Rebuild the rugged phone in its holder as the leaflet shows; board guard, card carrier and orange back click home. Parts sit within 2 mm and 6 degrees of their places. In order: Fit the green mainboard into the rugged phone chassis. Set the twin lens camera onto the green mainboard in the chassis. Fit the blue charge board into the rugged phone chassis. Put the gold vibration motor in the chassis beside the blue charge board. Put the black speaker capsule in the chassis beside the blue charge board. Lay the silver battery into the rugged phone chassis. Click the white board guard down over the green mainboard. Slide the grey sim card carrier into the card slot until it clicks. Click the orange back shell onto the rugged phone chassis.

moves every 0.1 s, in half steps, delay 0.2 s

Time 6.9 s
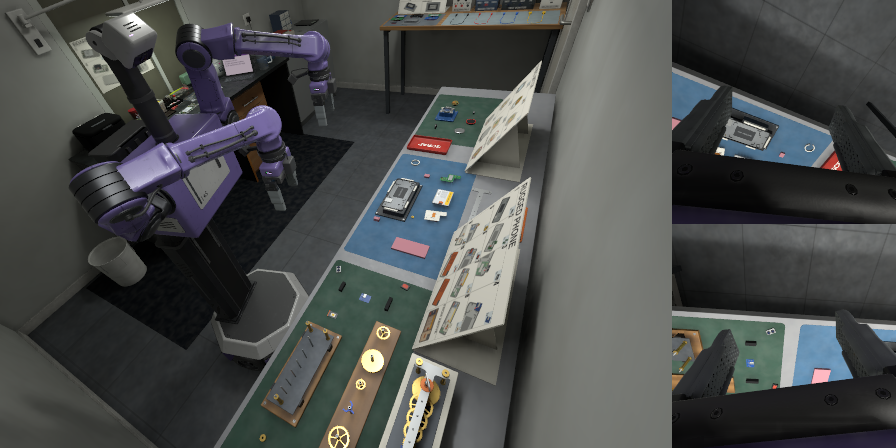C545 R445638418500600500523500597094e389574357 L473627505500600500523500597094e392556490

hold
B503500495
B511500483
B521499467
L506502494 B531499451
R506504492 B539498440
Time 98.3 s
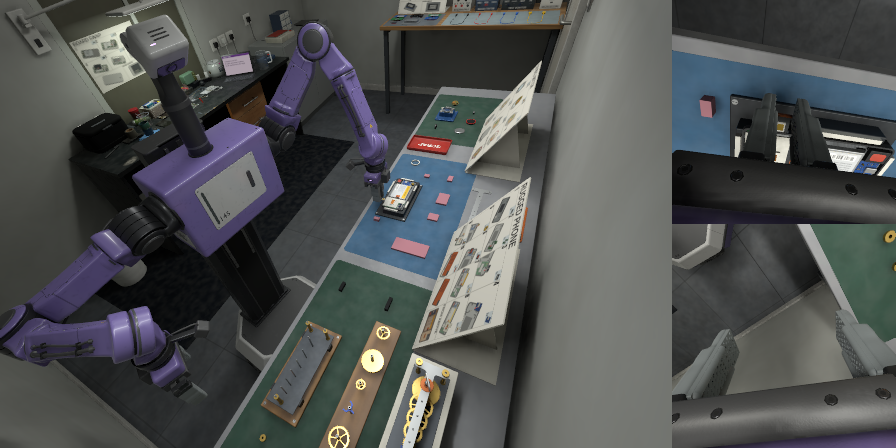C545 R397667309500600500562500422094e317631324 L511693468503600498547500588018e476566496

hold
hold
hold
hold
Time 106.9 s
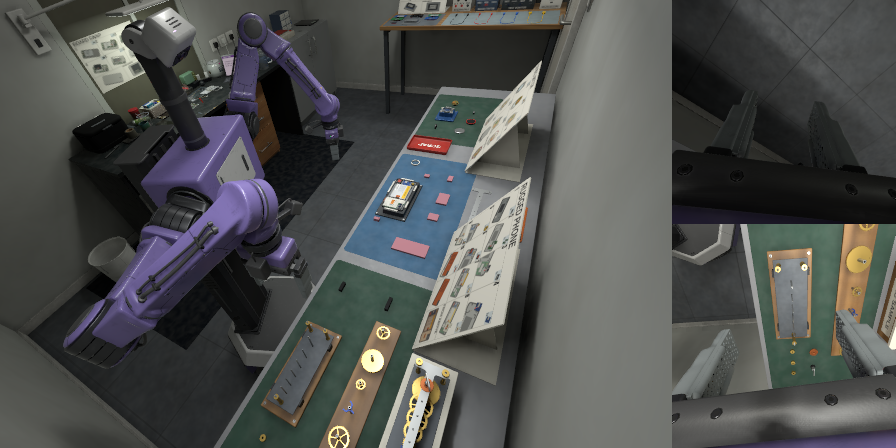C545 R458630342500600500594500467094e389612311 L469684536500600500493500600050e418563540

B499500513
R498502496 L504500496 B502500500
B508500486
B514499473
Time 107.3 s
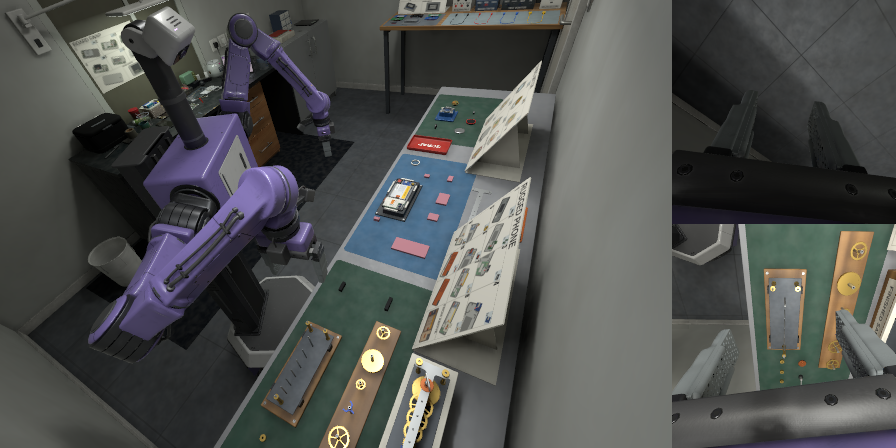C545 R462630346500600500596500472094e395612312 L464684541500600500488500599050e413563542

L504500496 B519499463
R504502496 B524499454
B528499447
R498500498 B532498438
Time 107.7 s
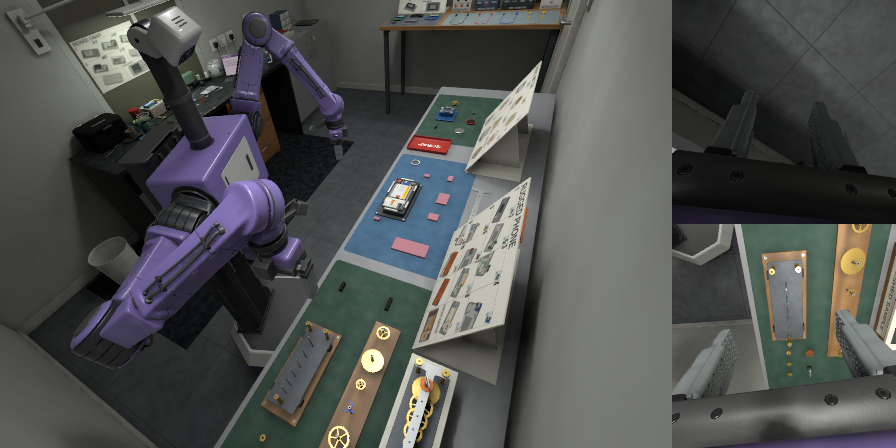C545 R457630336500600500592499462094e388613310 L480684530500600500498500600050e426563538

L502500498 B534498431
B536498426
B536498425
B536498424
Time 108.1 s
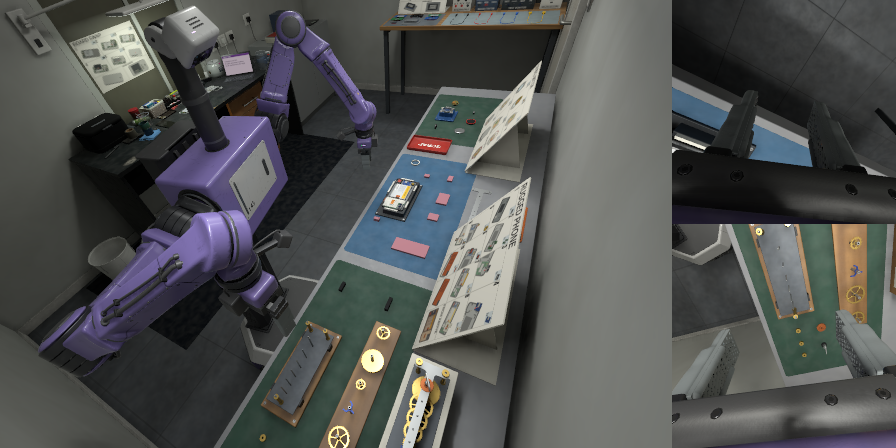C545 R448630320500600500583500444094e376613308 L508684505500600500518500598050e456563525

B535498427
B532498432
B529498439
B524499448
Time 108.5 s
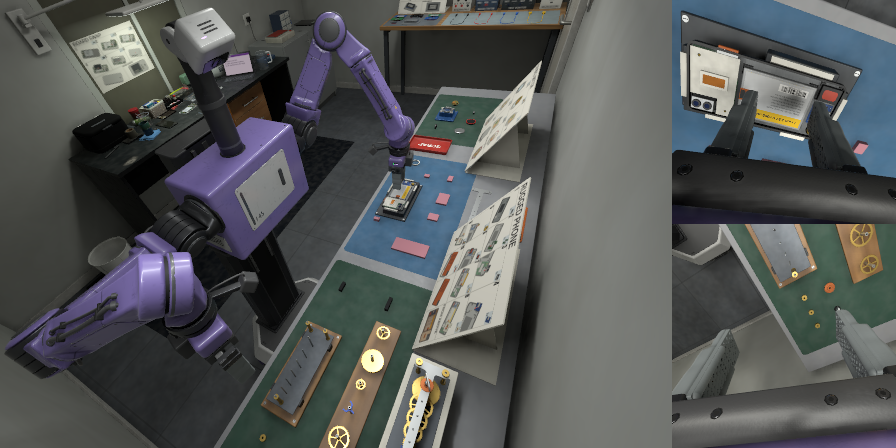C545 R433630304500600500569500427094e360613309 L533684471500600500539500592050e487563502

B520499459
L498500504 B514499469
R500498504 B509499480
L498500504
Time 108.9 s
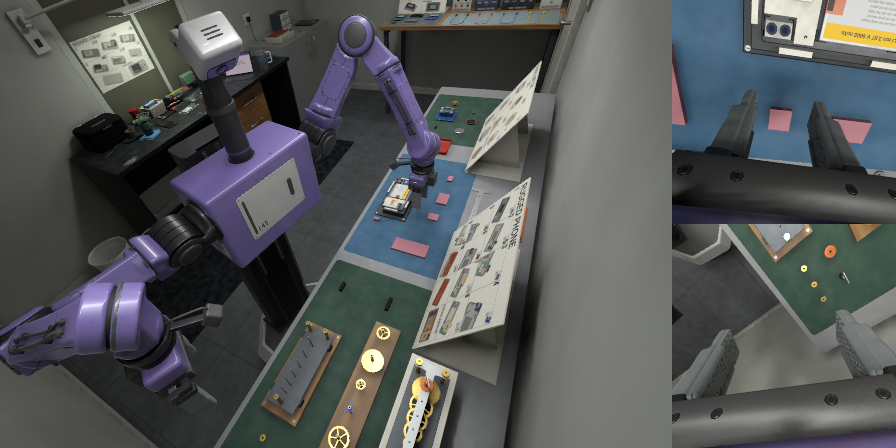C545 R422630295500600500557500418094e349613311 L545684446500600500552500585050e505563482

R502498502 L498498506
hold
hold
hold
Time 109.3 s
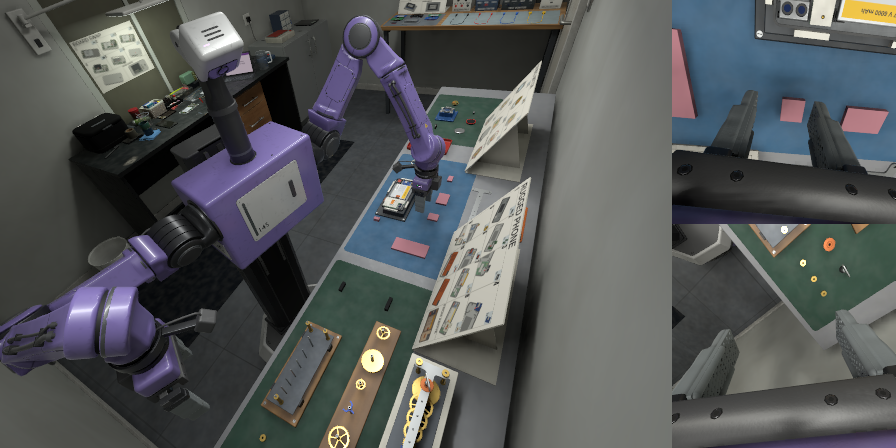C545 R420630295500600500556500417094e348613312 L546684444500600500554500584050e508563478

hold
hold
L500500500
hold
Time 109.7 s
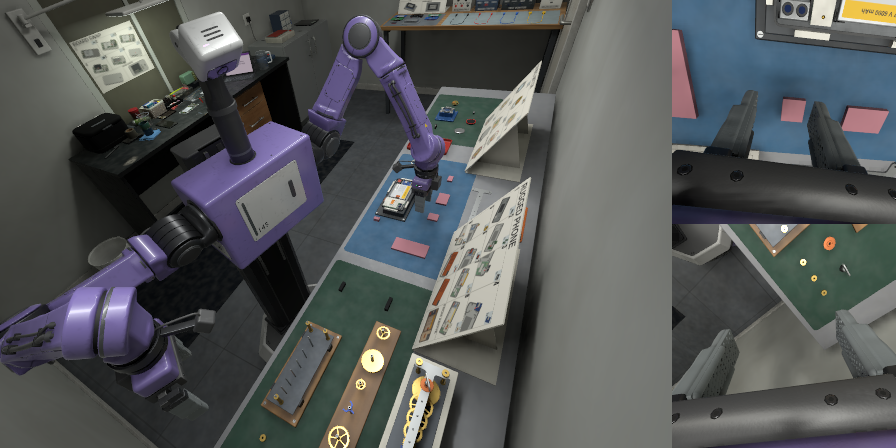C545 R420630294500600500556500417094e347613312 L546684443500600500554500584050e508563477

hold
L520500497500514500504 B500500500
L542500495500530500511
L572500492500552500500
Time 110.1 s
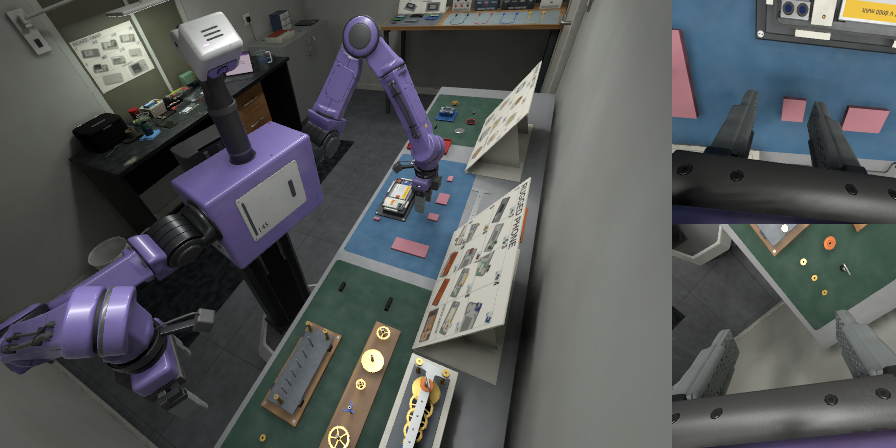C545 R420630295500600500556500417094e347613312 L546684443500600500554500584051e508563477

L596502488500568500508
L614502485500580500500
L622502485500586500507
L624500485500588498500e567584530
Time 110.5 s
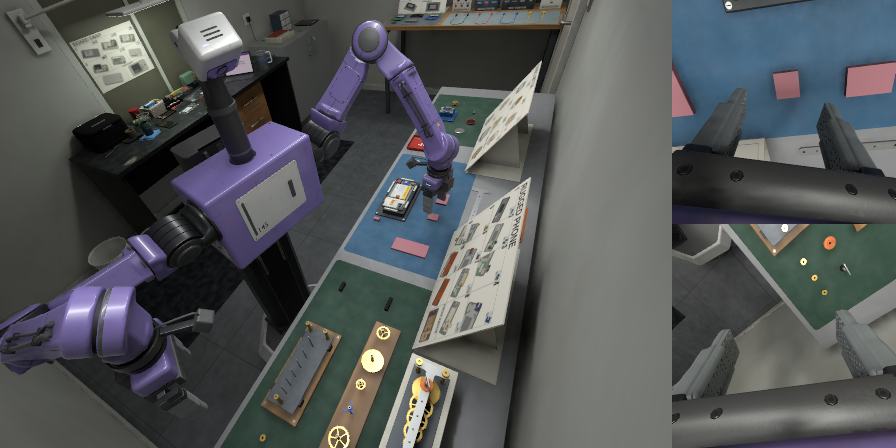C545 R420630295500600500556500417094e347613312 L557684442499600500575501566069e514567481

L624500485500588498507
L624500485498588498500
L624500485498588498507
L622500485498588498500
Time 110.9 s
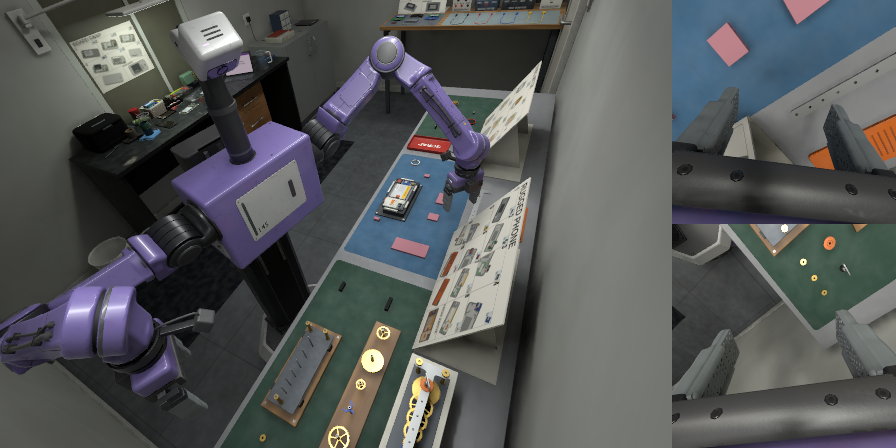C545 R420630295500600500556500417094e347613312 L577684439499600500597501523083e524580485

L618502487500584498504
L604508487500574498500
L586516488500562498500
L556526489498542498500
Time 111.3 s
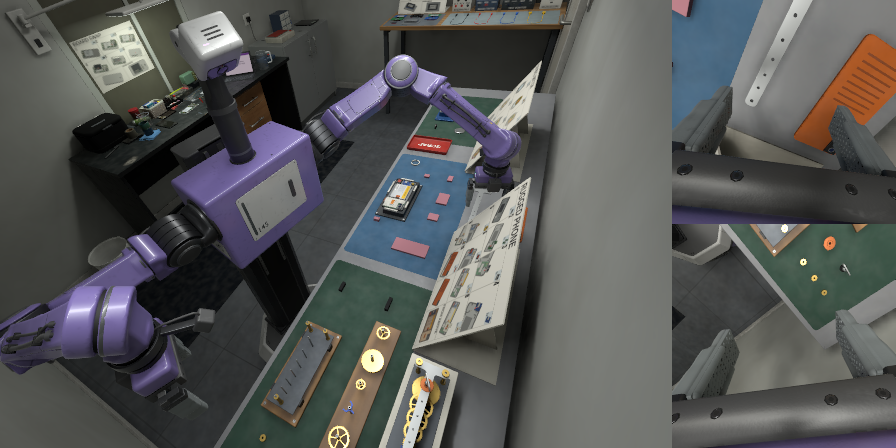C545 R420630295500600500556500417094e347613312 L596684437499600500597501477094e533593482

L530530493
L512524496
hold
hold
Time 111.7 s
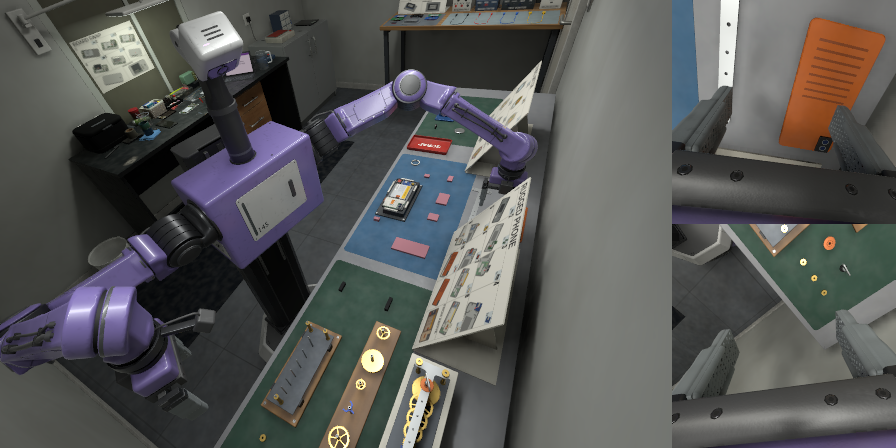C545 R420630295500600500556500417094e347613312 L605688436499600500589501455094e538601476

hold
hold
L512506490
L529512479502502500500
L545520467
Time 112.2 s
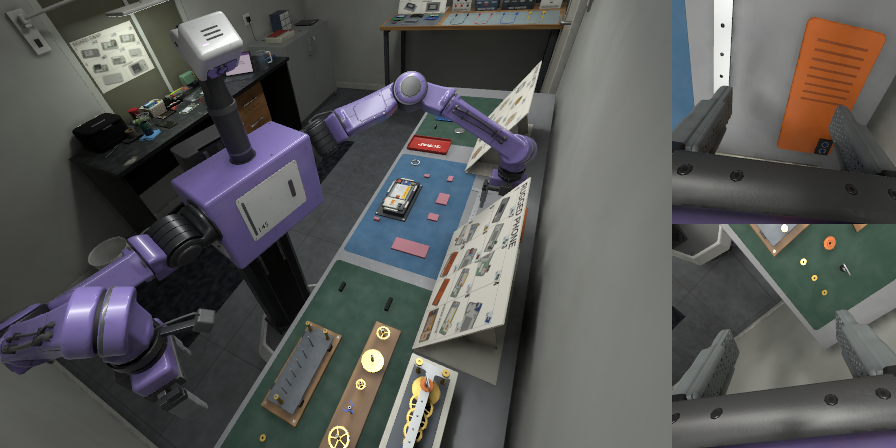C545 R420630295500600500556500417094e347613312 L605689436500600500589500455094e538601475

L553528461502504500493
L543538467
L529544479
L514542490
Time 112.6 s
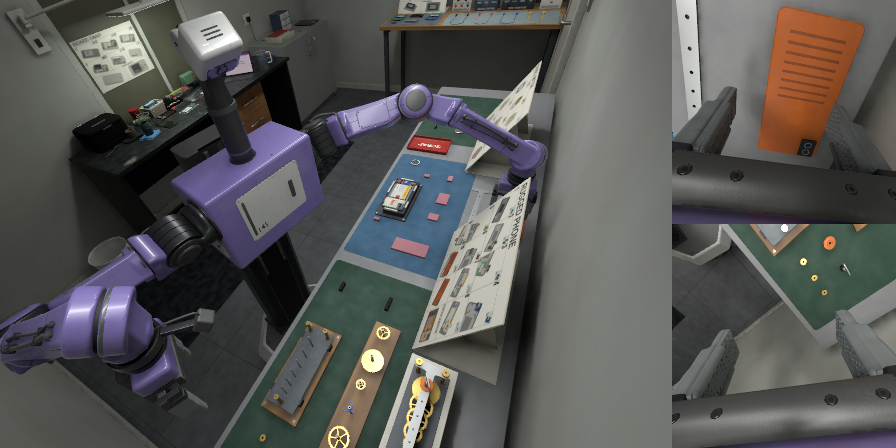C545 R420630294500600500556500417094e347613312 L613693431499600501588501453087e541610463

L506532496
L502520498
hold
L500504500
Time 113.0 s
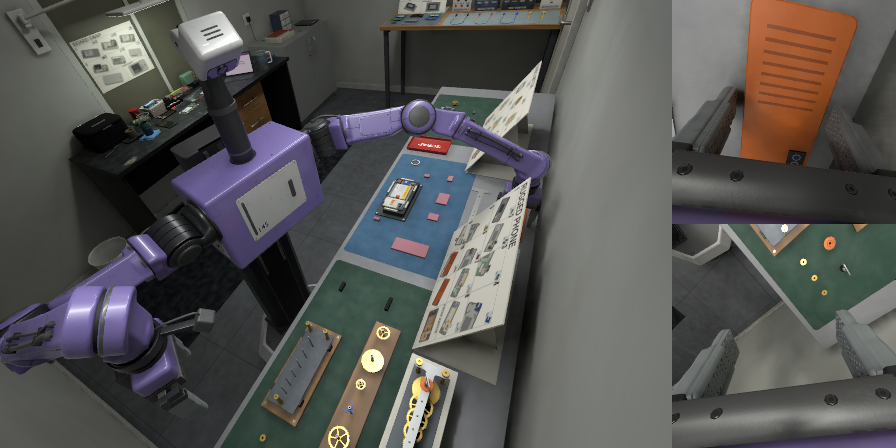C545 R420630295500600500556500417094e347613312 L615699430500600501588501453087e542614460

hold
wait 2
L500500500498500500482
hold
hold
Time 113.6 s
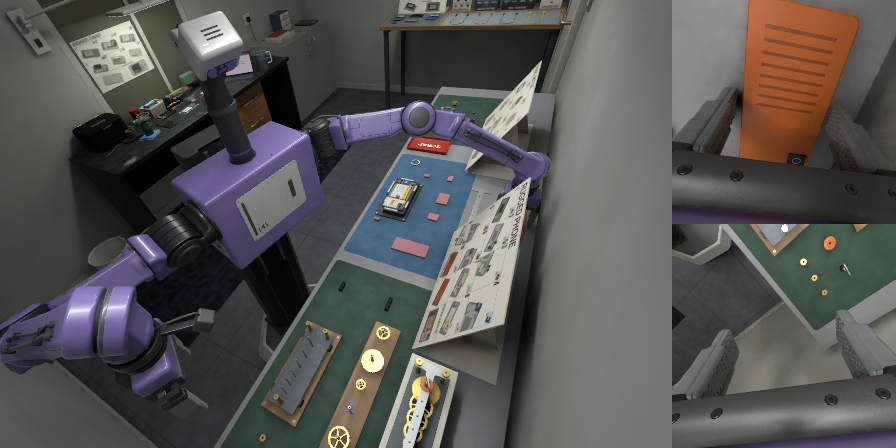C545 R420630295500600500556500417094e347613312 L615699430500600501588500453087e542615460

L500500500500500500500
L500496500
L500478500
L496454502
L476426513
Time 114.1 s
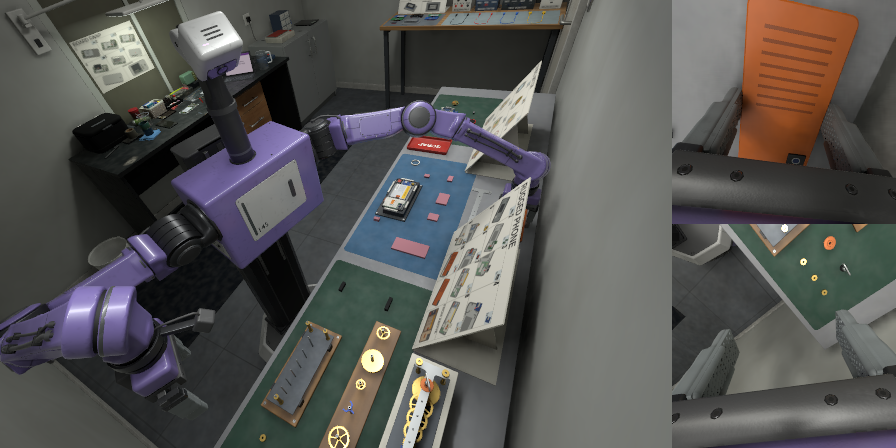C545 R420630295500600500556500417094e347613312 L615699430500600500588500453077e542615460

L449410529e480412584
L411424552e465404625
L376452569e448420655
L352478580e436444666
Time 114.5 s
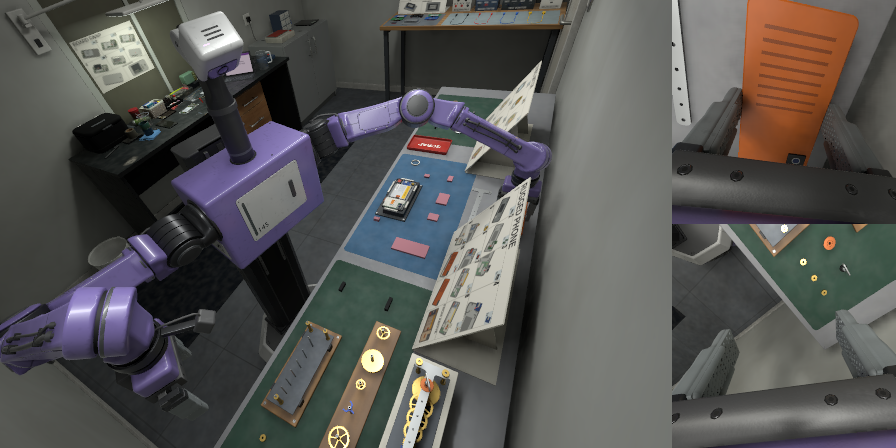C545 R420630294500600500556500417094e347613312 L612690431500600500588500453077e541607466

L344494578e428470662
L357492556e431482632
L375482533e438470586
L396468511500502504500e442418517
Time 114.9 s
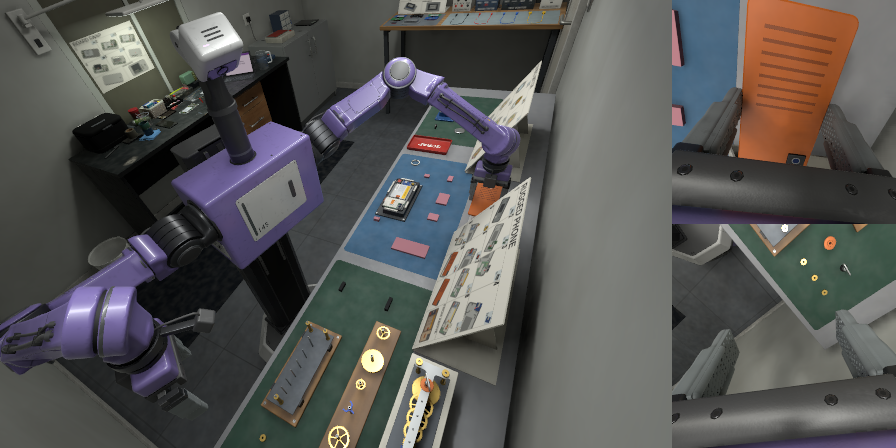C545 R420630295500600500556500417094e347613312 L593684443501600500588499453077e531595491

L424452488e449394471
L449438471
L469436459
L481444460
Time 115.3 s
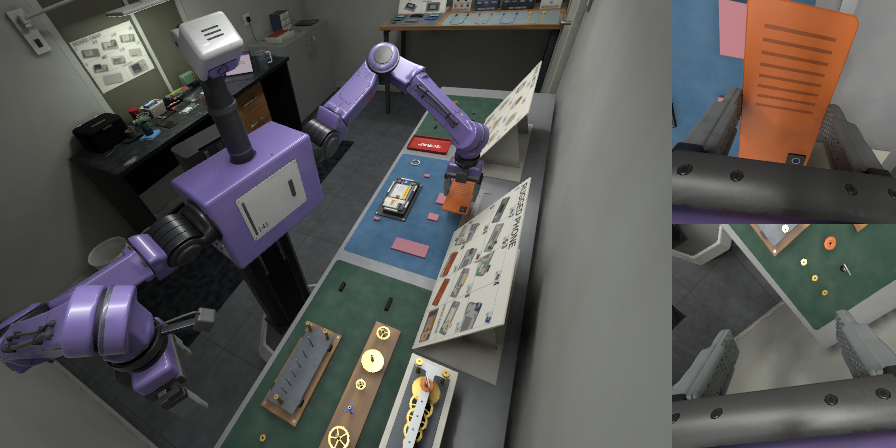C545 R420630295500600500556500417094e347613312 L575680446500600499588499452077e522586499

L491464474
L496480486
hold
hold
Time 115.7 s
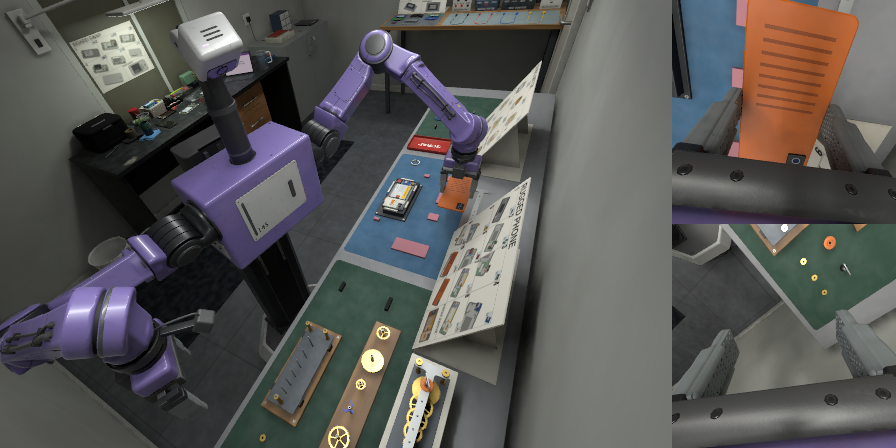C545 R420630295500600500556500417094e347613312 L571671440500600500588500453077e518578493

L500500500
hold
B499500500
B490500500
B475500500
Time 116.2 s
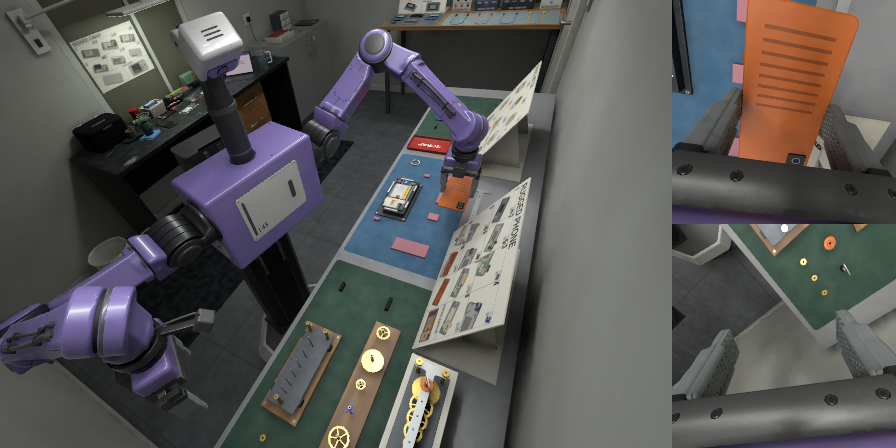C545 R420630295500600500556500417094e347613312 L571670439499600500588500453077e518577493

B461500499
B453500498
B453500497
B462500498
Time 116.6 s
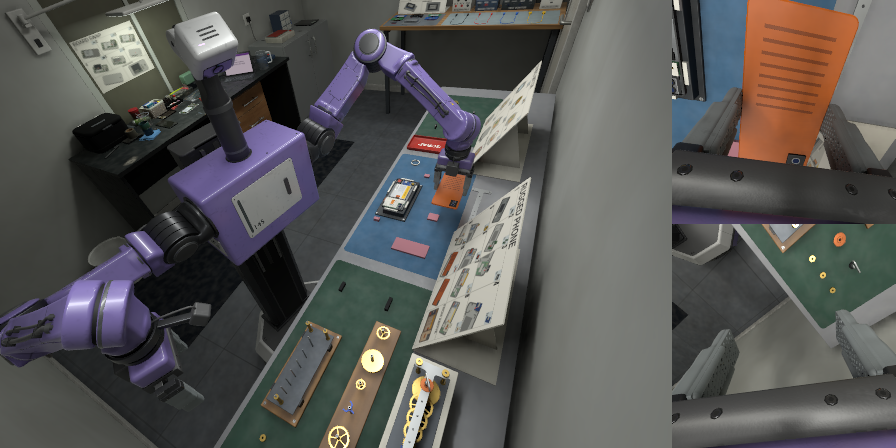C545 R412630302500600500556500417094e337613321 L563670447499600500588501453077e507577503

B479500498
hold
hold
hold
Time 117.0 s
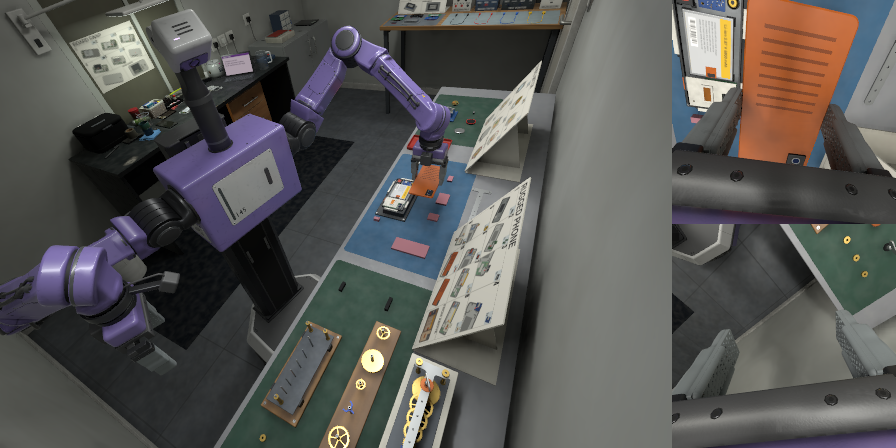C545 R400629312501600499556499417094e328613328 L551669457500600499588499453077e499577509

hold
hold
hold
hold
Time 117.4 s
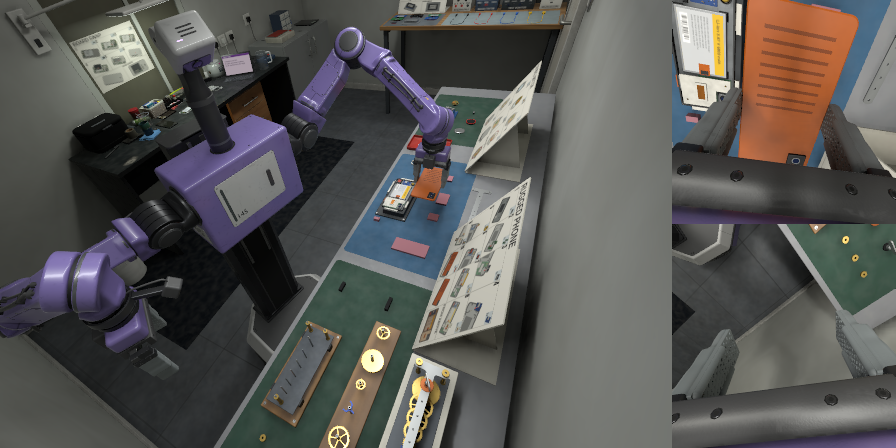C545 R402630310500600500555500417094e328613328 L553670455499600500588501452077e500577509

hold
hold
hold
hold
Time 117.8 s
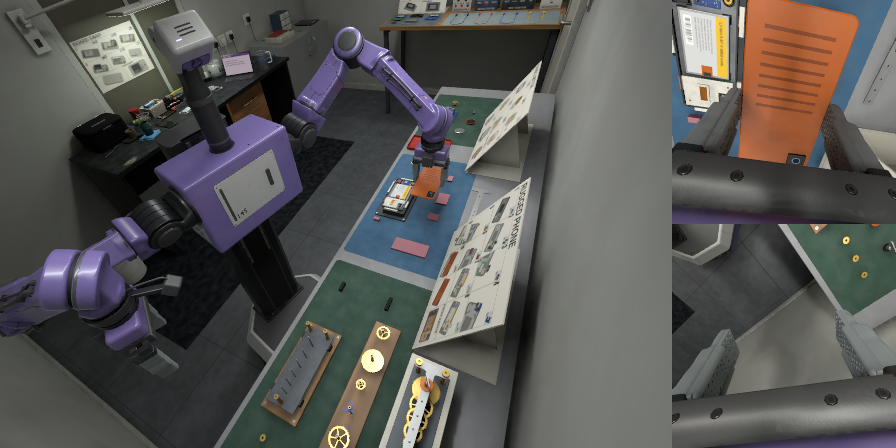C545 R402630311500600500556500417094e329613328 L553670456499600500588500453077e500577509

hold
hold
L488510508e488480488
L472520517e477458469
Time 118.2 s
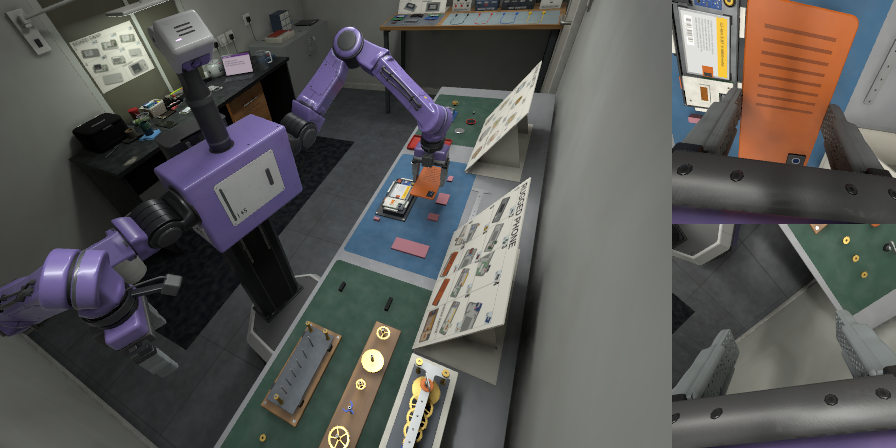C545 R401630311500600500556500417094e329613328 L552670456499600500588500453077e500577509

L453536533e461438449
L439546542e456436441
L431554550e457444445
L431554552e465458455
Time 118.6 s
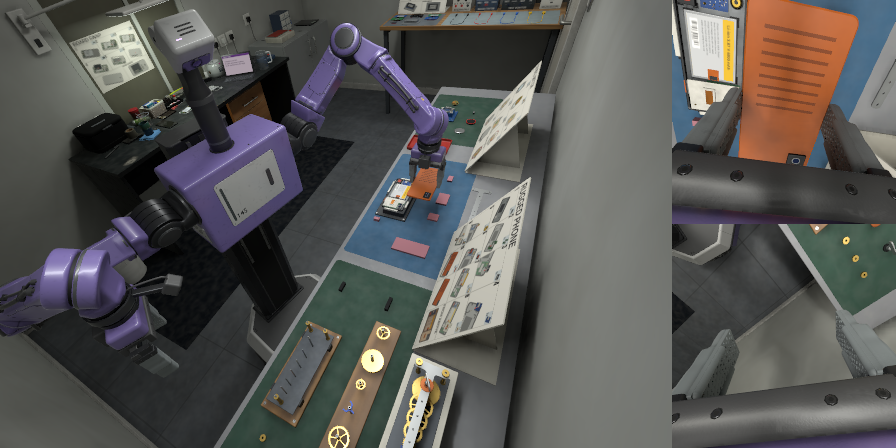C545 R402630311500600500556500417094e329613328 L549673458499600500588500452077e497572506

L437554546e479472463
L449550539e491484466
L465546525e505496472
L482538514500502500500e513504478
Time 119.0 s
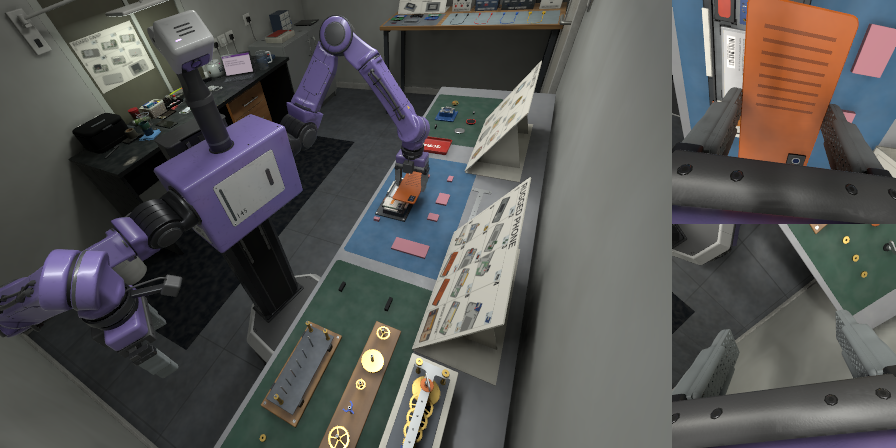C545 R401630311500600500556500417094e329613328 L538681465500600499588500452077e491565498

L492526504e512506488
hold
L498506502500500500500
hold
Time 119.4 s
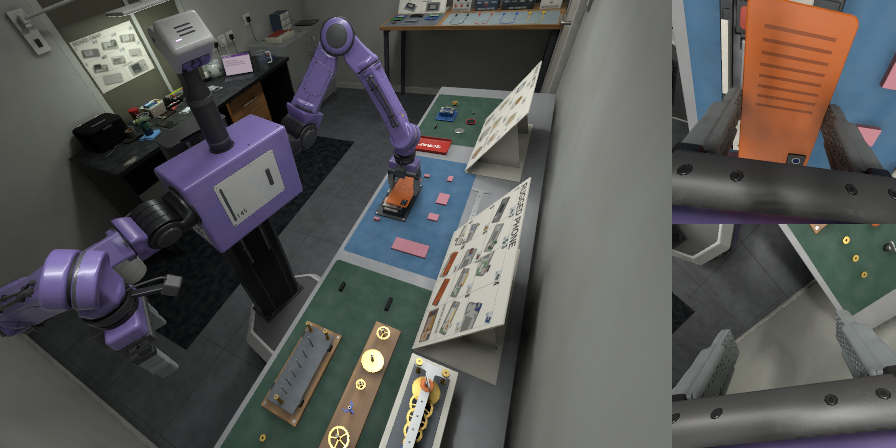C545 R402630311500600500556500417094e329613328 L534688468500600500588500452077e492564494

L500500500
hold
hold
hold
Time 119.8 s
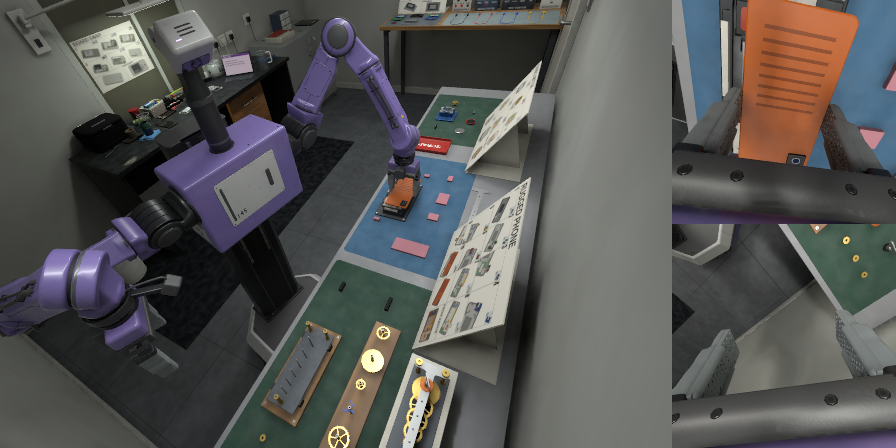C545 R401630311500600500556500417094e329613328 L534688468500600500588500452077e493565494

L498500502
L494500504
L490502506
L488502506
L486502506
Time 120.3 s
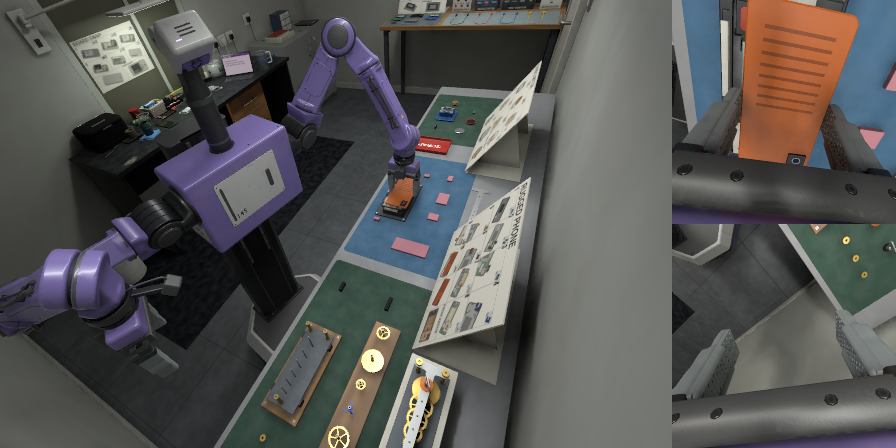C545 R402630311500600500556500417094e329613328 L534688468500600500588500452077e492565494

L486502508
L488502506
L492502504
L496504502
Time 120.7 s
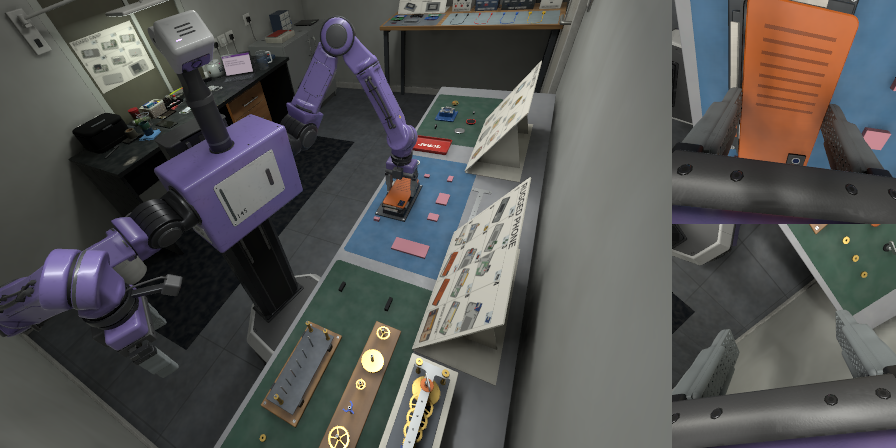C545 R402630311500600500556500417094e329613328 L532689469500600500588500452077e492564494

L498506502
L498508500
L500510500
L500510500
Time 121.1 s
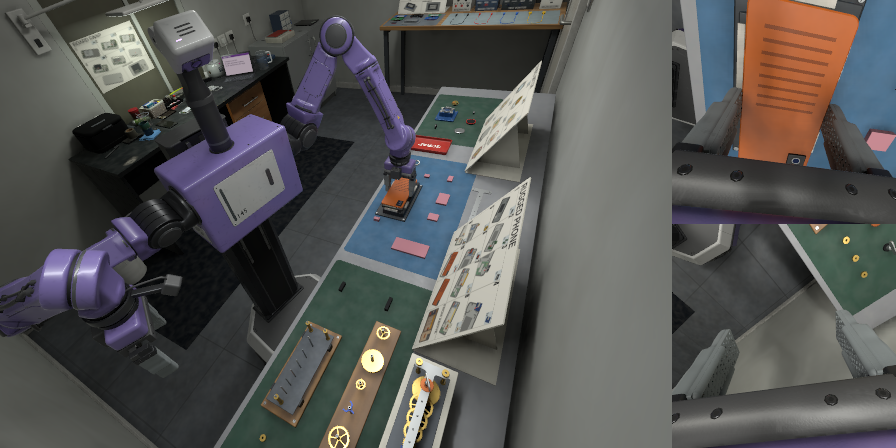C545 R401630311500600500556500417094e329613328 L531689470500600500588500452077e492564494

L500512500
L500512500
L500512500
L500516500
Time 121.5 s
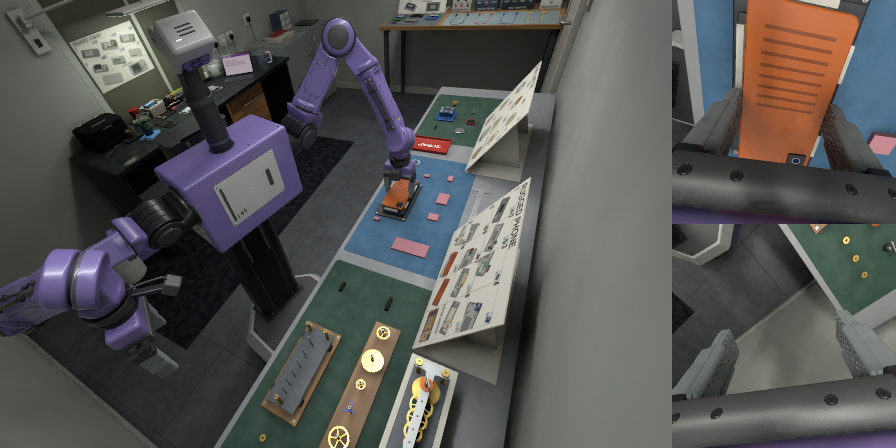C545 R401630311500600500556500417094e329613328 L531691470500600500588500452077e493565493

L500520500
L500522500
L500526500
L500528500
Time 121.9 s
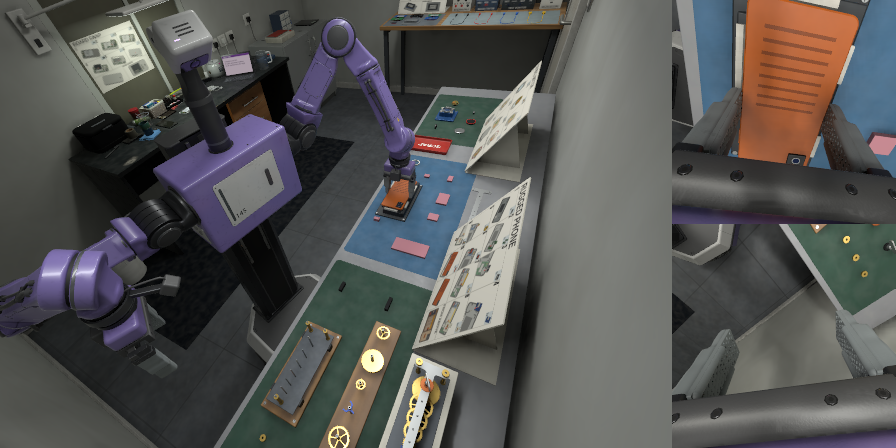C545 R401630311500600500556500417094e329613328 L531691470500600500588500452077e493565493

L500532500
L504502500
L502500500500500502500
hold
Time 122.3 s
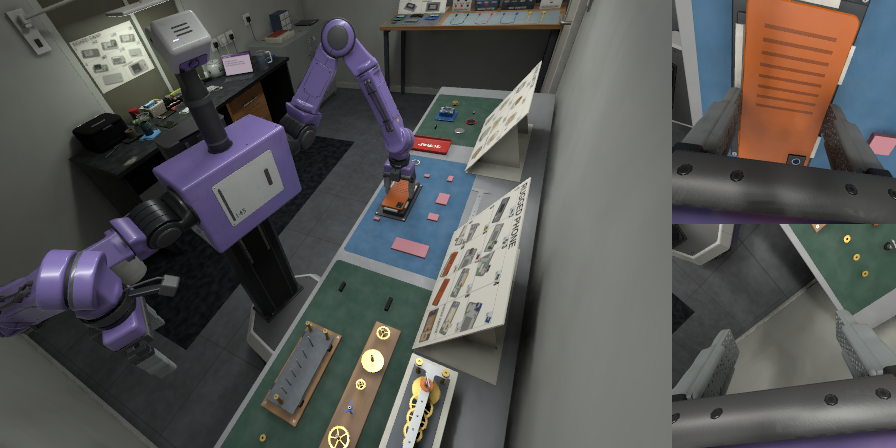C545 R401630311500600500556499417094e329613328 L531691470501600500588499452077e494565492

hold
hold
L502502500
L500502500500500500510
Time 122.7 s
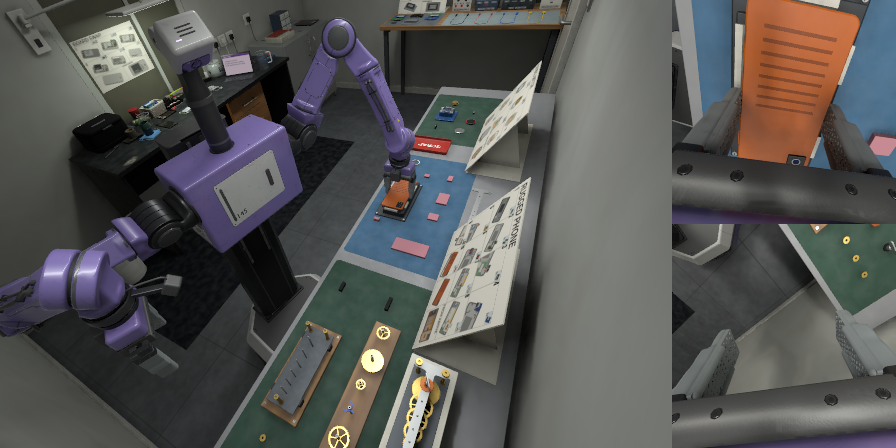C545 R401630311500600500556500417094e329613328 L531691470500600500588500452077e493565492

L500502500498500500509
hold
hold
L498496500500500500500
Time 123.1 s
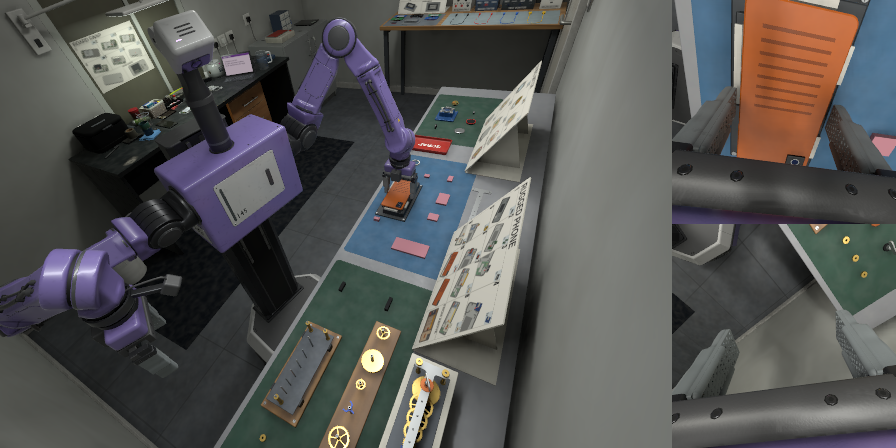C545 R401630311500600500556500417094e329613328 L531691470500600500588500452086e493565492

L498486500
L500480500
L500482502
L500488504500500500460
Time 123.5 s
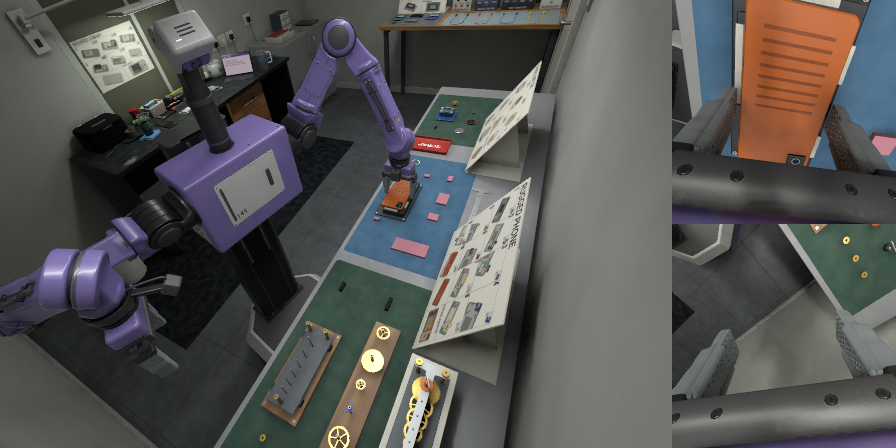C545 R402630311500600500556500417094e329613328 L531690470500600500588500452086e492564493

L500496504
L502502502
hold
hold
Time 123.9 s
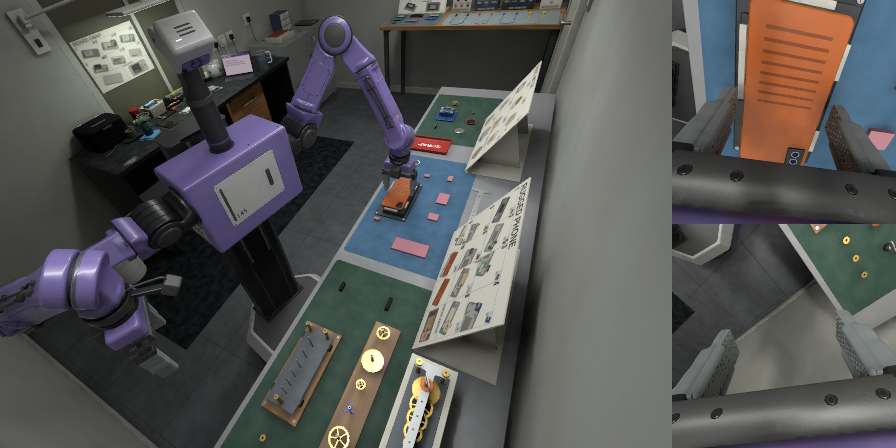C545 R401630311500600500556500417094e329613328 L531688470500600500588500452086e491563494

hold
hold
hold
hold
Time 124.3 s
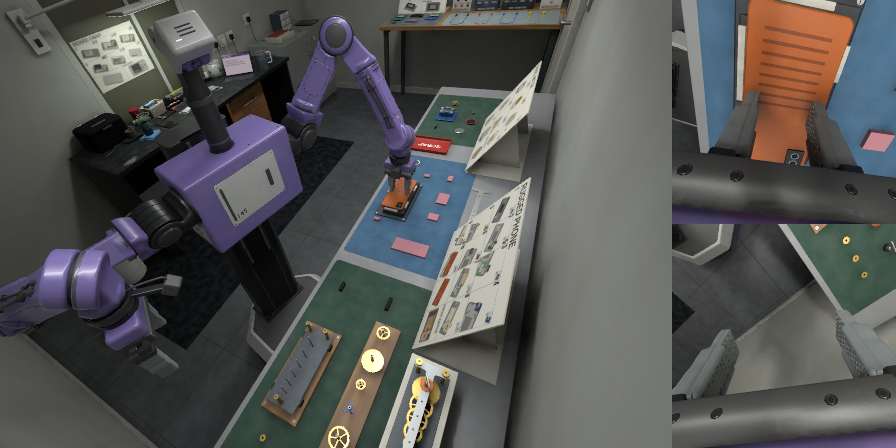C545 R402630311500600500556500417094e329613328 L531689470500600500588500452046e491564494

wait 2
L498504500
L498506500
L498510500
L500512500
L500514500
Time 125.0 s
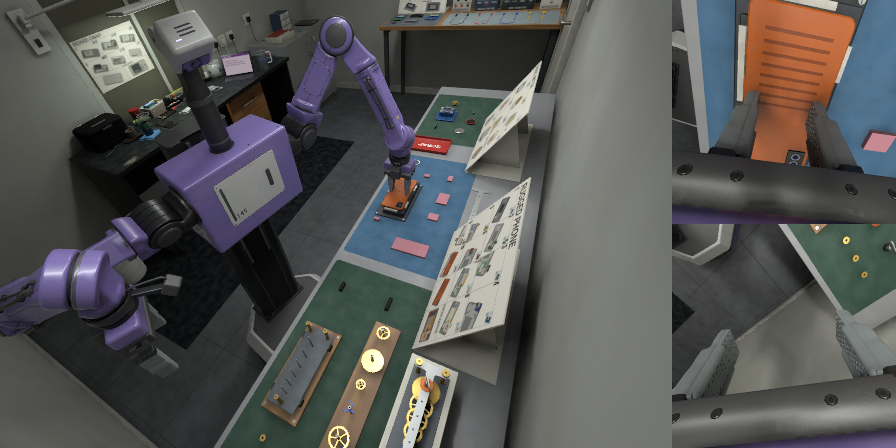C545 R401630311500600500556500417094e329613328 L531690470500600500588500452046e491564494

L500516500
L500520500
L500524500
L500528500
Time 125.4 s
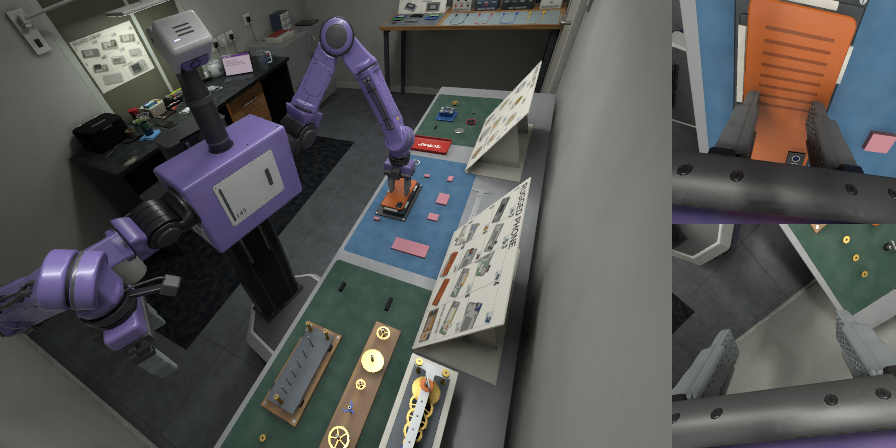C545 R401630311500600500556500417094e329613328 L531690470500600500588500452046e492564493

L500532500
L500536500
L500540500
L504504500
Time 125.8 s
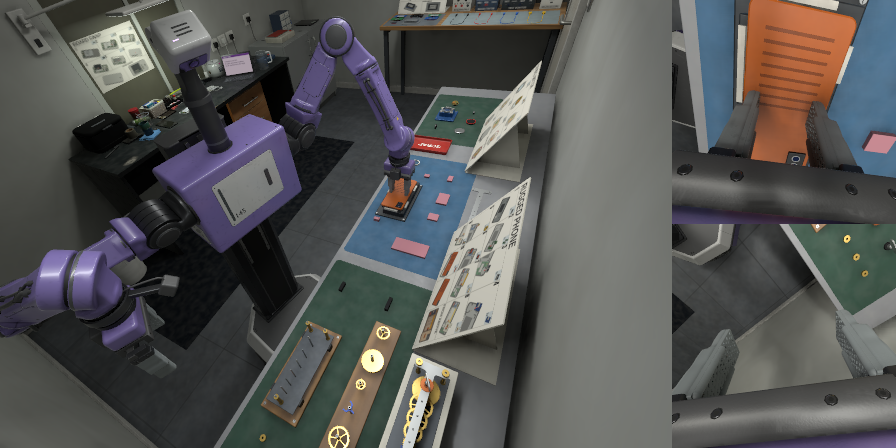C545 R400630311501600500556499417094e329613328 L531690470501600500588499452046e493564493

L508506500
hold
hold
hold
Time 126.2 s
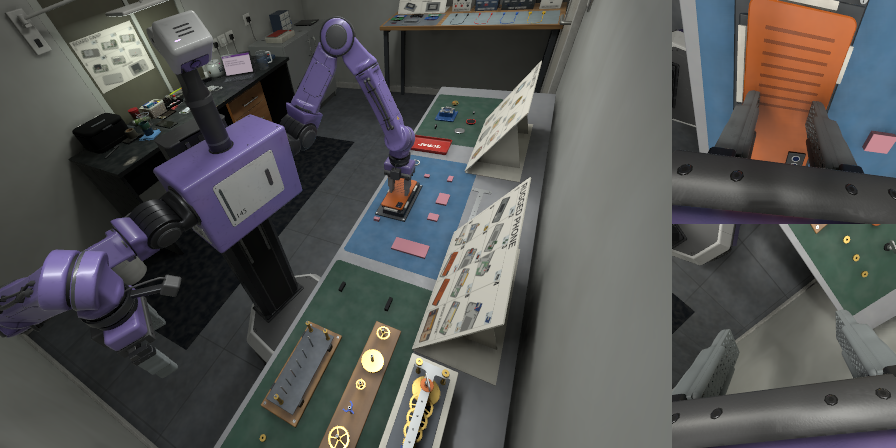C545 R401630311500600500556500417094e329613328 L531690470500600500588500452046e492564494

R504500500
L506506500
L506502500
L506492500500500500535
L506474500e480484495
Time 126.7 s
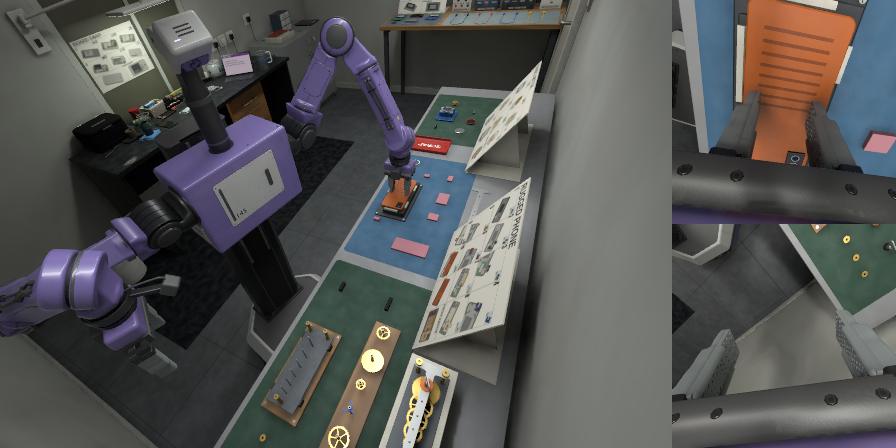C545 R401630311500600500556499417094e329613328 L531690470500600500588500452045e492565494

L500452504e458468481
L488426514502500500500e426446440
L475414521e402438403
L467416527e395446385
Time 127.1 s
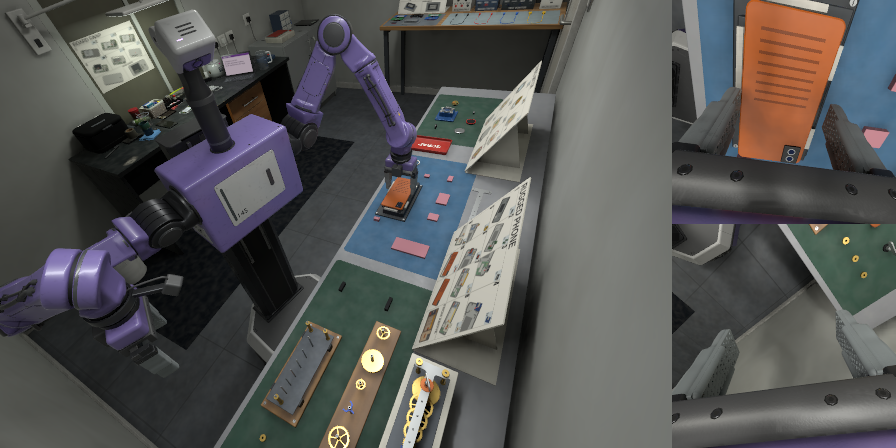C545 R402630311500600500556500417094e329613328 L532686470500600500588500452080e490563493

L465430529e405462392
L469448527e424478414
L477464521498500500500e446490439
Le469496463
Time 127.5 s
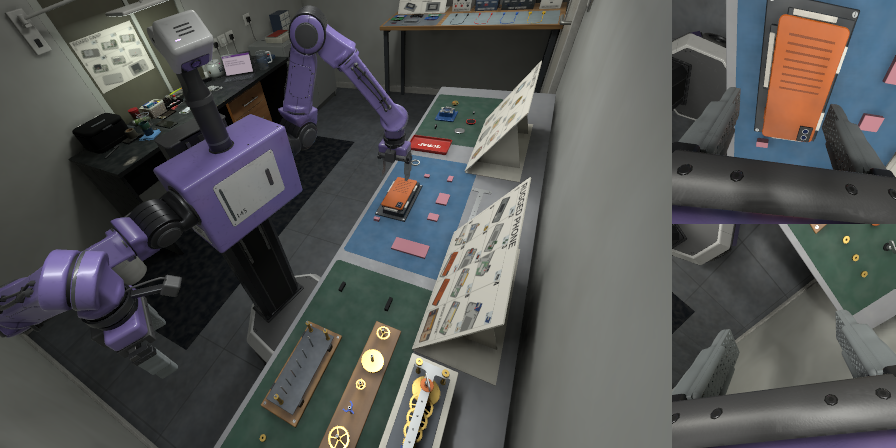C545 R401630311500600500556500417094e329613328 L526673475500600501588500452080e475554478

hold
L498498502
hold
hold
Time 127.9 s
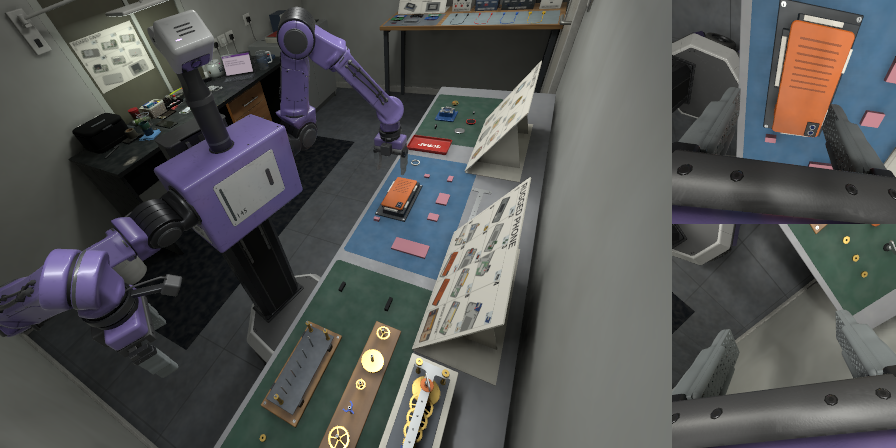C545 R401630311500600500556500417094e329613328 L524669477500600500588500452080e468553470

L508516492500500500487e518506484
L516534482500500500466e541514473
L527556471e565524468
L533572463500500500494e579532472
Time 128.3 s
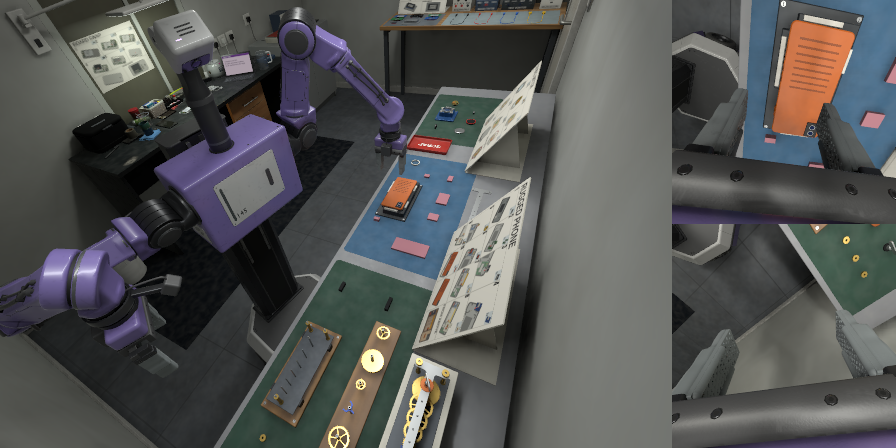C545 R401630311500600500556500417094e329613328 L524670476500600500588500452052e468553469

L531576469
L523572477
L512558488
L506544494
